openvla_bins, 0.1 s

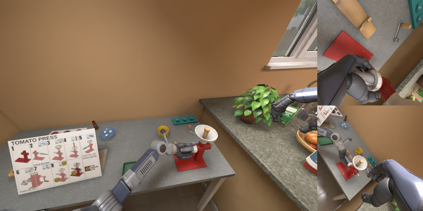R 399 53 320, 0 84 54, -56 -44 70, 42, tips 15 18 124, 21 76 125, 4 75 126, -12 76 122, -28 78 109. L 204 258 654, 99 -10 8, 0 -65 -76, 61, tips 15 -9 124, 21 -85 125, 4 -85 125, -13 -85 121, -28 -87 109. Base. Camera 723, 0 -84 -54

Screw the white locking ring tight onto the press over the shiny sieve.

128 128 128 128 128 128 112 128 128 128 128 128 128 128 128 128 128 128 128 128 128 128 128 128 128 90 131 125 163 128 128 128 128 128 128 128 128 128 128 128 128 128 128 128 128 128 128
